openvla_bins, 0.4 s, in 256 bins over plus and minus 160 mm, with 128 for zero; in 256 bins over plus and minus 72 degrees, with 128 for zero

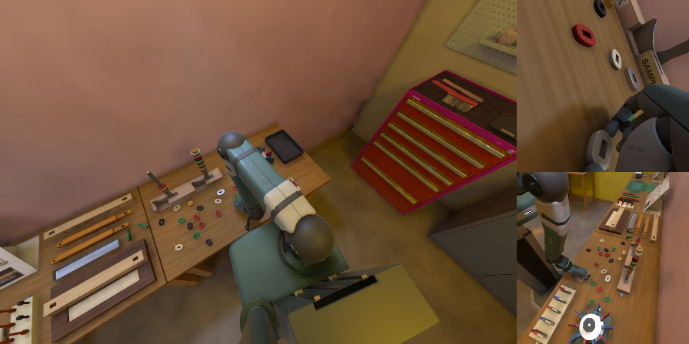R -82 204 1031, 15 31 94, -84 -46 29, 21, tips 16 21 107, 17 70 108, 7 43 69. Base. Camera 978, 0 -54 -84

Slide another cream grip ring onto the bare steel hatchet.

127 125 127 157 122 96 48 128 128 128 128 128 128 128 128 128 128 128 128
